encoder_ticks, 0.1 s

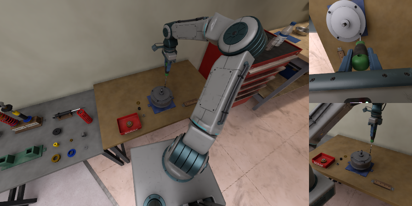R joints 47 42 59 92 -38 68 105, 590 -81 286, 0 1 -100, 100 8 0, 31. Torso joints 597. Base. Head -12 55. Camera -6 135 797, 55 -12 -82, -22 -98 0
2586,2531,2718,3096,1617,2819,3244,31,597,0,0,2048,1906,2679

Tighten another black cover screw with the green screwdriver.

2619,2575,2793,3098,1552,2852,2942,22,598,0,0,2048,1907,2679
